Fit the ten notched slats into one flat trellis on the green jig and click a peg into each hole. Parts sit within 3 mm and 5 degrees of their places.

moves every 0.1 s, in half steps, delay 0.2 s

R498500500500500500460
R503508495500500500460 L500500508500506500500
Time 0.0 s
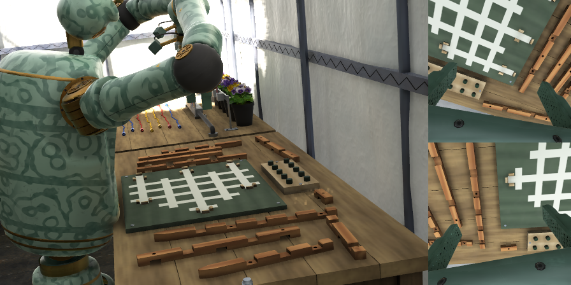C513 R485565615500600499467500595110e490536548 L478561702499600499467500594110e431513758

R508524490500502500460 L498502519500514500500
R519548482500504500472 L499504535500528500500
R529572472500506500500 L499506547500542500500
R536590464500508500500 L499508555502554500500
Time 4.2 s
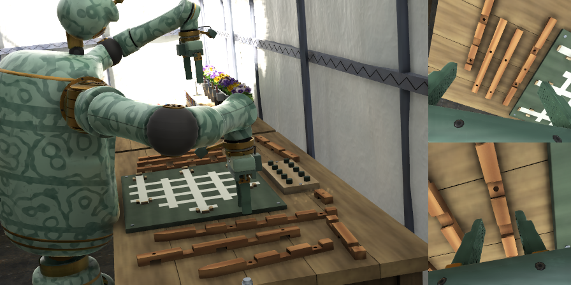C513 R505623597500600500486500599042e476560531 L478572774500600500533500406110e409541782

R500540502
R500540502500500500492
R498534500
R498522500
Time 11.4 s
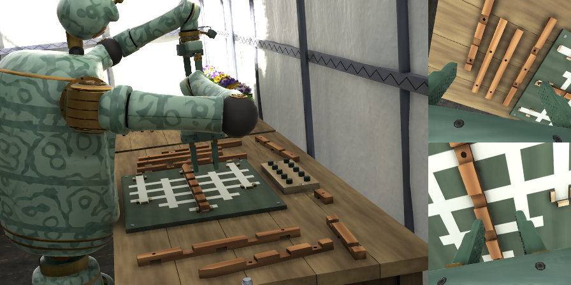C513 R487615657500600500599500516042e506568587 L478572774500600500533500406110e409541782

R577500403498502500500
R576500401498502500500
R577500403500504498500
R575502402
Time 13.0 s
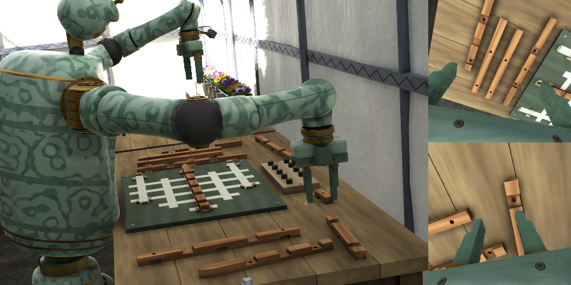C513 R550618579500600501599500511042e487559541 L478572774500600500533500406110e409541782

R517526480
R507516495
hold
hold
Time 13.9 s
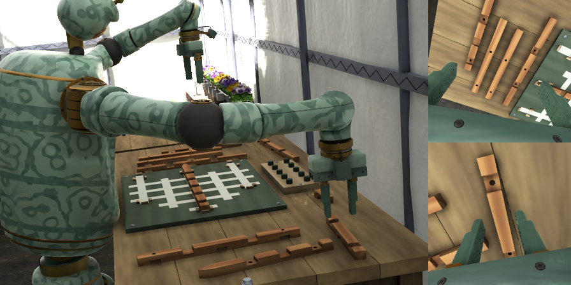C513 R554623573500600500599500511042e489561543 L478572774500600500533500406110e409541782

R498540502500500500492
R498534500
R500524500
R500512498
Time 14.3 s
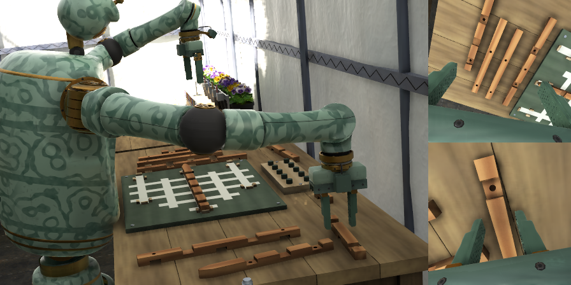C513 R554631574499600500600501510034e489565545 L478572774500600500533500406110e409541782

hold
hold
R498498500500500500466
hold
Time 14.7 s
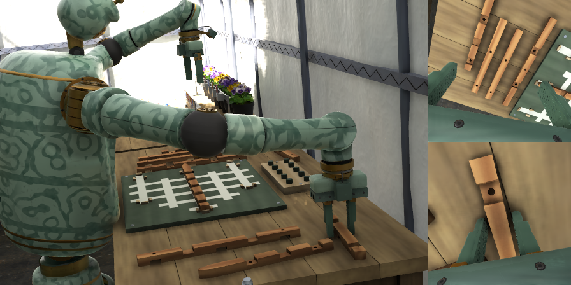C513 R554634574499600500600501510034e489565545 L478572774500600500533500406110e409541782

hold
hold
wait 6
R500478500
R498458502500502500500
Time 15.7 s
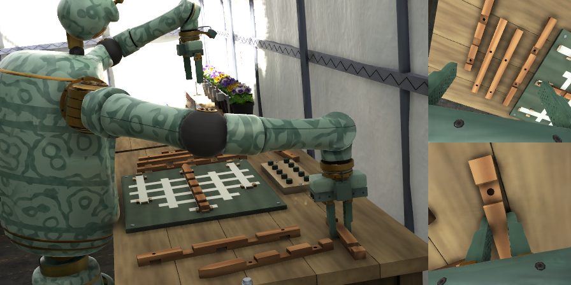C513 R554634574499600500600501510021e489565545 L478572774500600500533500406110e409541782

R489434514500506500500
R476426533500512500500
R462440556500524500500
R451464573500536500500
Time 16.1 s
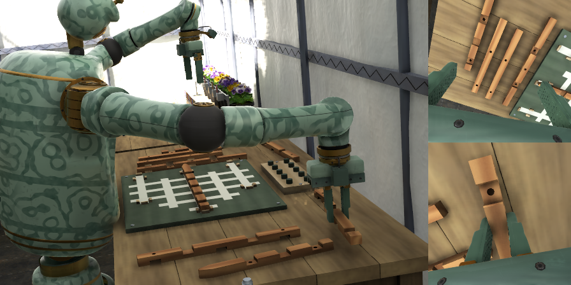C513 R552622577499600500600501505021e488561543 L478572774500600500533500406110e409541782

R447482582502542502500
R449492581502546502500
R448498579500548500500
R450498579500548500500
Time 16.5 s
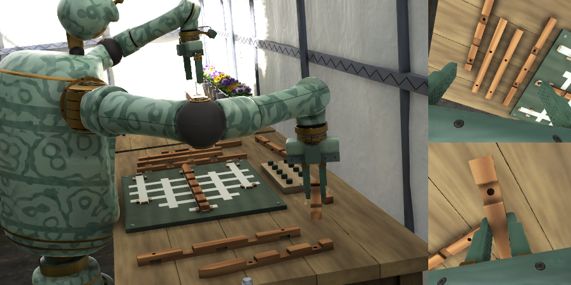C513 R541617593499600500597501477021e489561543 L478572774500600500533500406110e409541782

R450500577502550500500
R451500575502550500500
R451500573500550500500
R451498575500550500500
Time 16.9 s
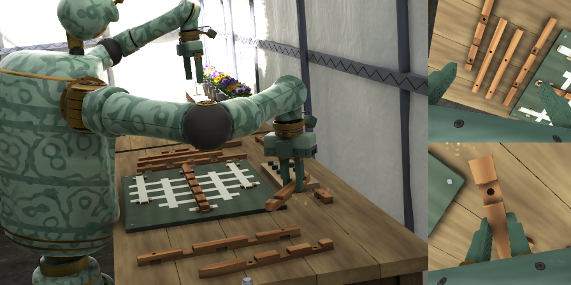C513 R531617609500600500583500444021e492563548 L478572774500600500533500406110e409541782

R450498577500550500500
R448500577500548500500
R448502577500546502500
R448502579502542502500
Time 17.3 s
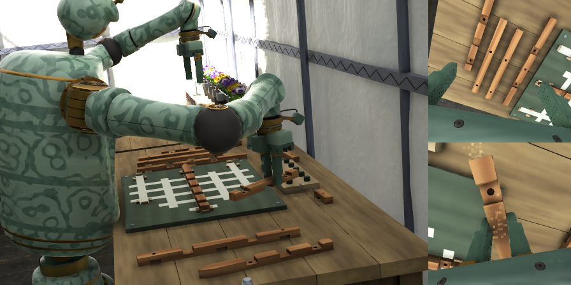C513 R521617624500600500558499419021e497567556 L478572774500600500533500406110e409541782

R453506572502534500500
R459510561500526500500
R470514543500516500500
R481516526500508500500
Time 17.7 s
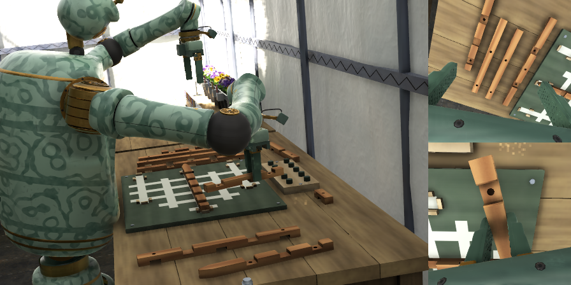C513 R511618639500600500536500407021e501572568 L478572774500600500533500406110e409541782

R490512512
hold
hold
hold
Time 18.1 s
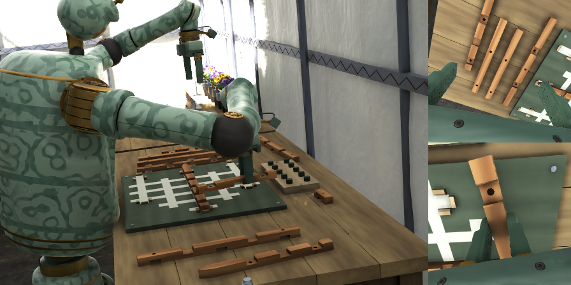C513 R509621643500600500533500405021e502574571 L478572774500600500533500406110e409541782

B499502498
B495509493
B490519485
B485529477
B482536472
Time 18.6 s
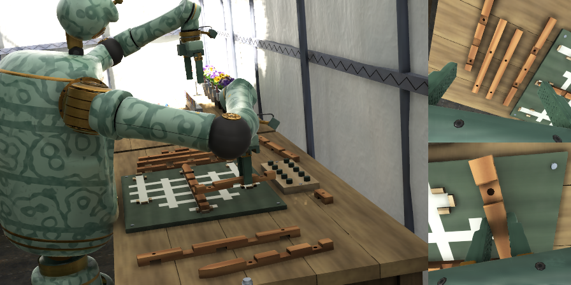C513 R506621643500600500531500405021e497574572 L478572775500600500531500405110e409541784

B480540469
B480541468
B481539470
B483533474
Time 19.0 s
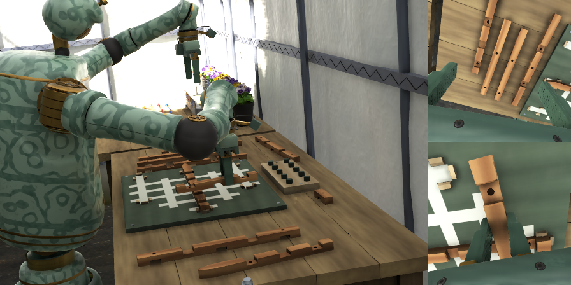C513 R493621645500600500522500403021e478574575 L476572780500600500523500403110e409541794

B487525480
B492516487
hold
hold
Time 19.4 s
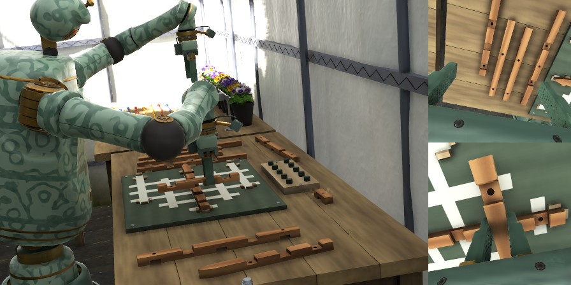C513 R484621648500600500516500401021e465574578 L475572783500600500517500401110e409541802

hold
hold
hold
hold
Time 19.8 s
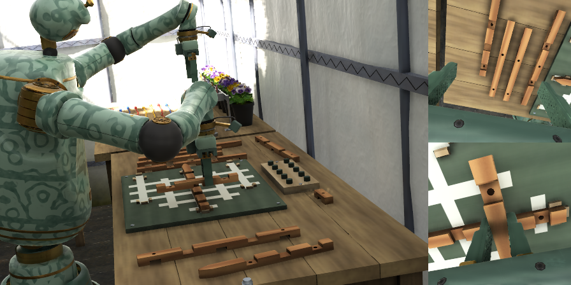C513 R484621648500600500516500401021e465574578 L476572783500600500517500401110e409541802

hold
R499510506
R498522513
R500528510
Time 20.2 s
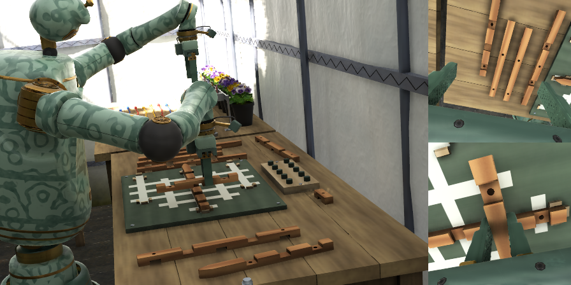C513 R484621648500600500516500401021e465574579 L476572783500600500517500401110e409541802

R500526502
R498520498
R498516498
R500516500
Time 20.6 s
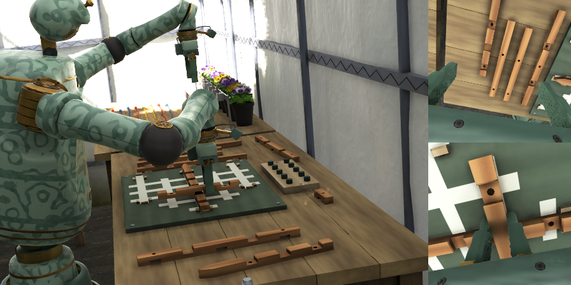C513 R484627649500600500516500401021e465577580 L476572783500600500517500401110e409541802

R500516500
R500514500
R498512500
R498508500
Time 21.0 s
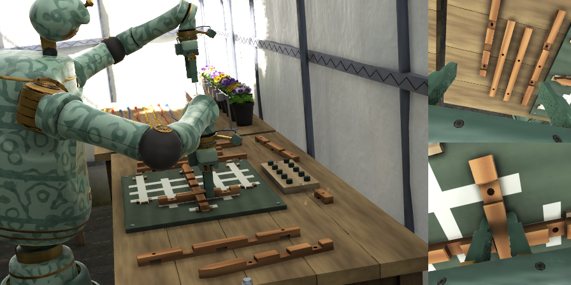C513 R484630649500600500516500401021e464579580 L476572783500600500517500401110e409541802

hold
hold
R498504500
R498502500500500500516
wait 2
